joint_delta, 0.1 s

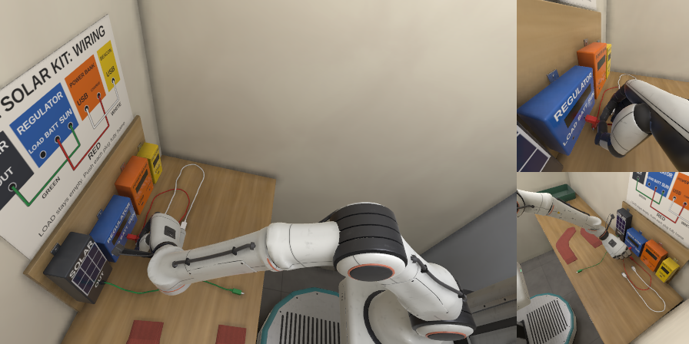R joints -3 44 90 -87 48 150, 817 -98 74, 56 -1 -83, 2 -100 2, 0, tips 24 57 156, 26 76 158, 9 62 105, -14 57 94, -30 56 84. Torso joints 541. Camera 530 238 892, -2 -66 -75, -97 -15 16

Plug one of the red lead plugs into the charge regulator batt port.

R500501498501500499500t501506496i501493496m500500497r500500496l500500498
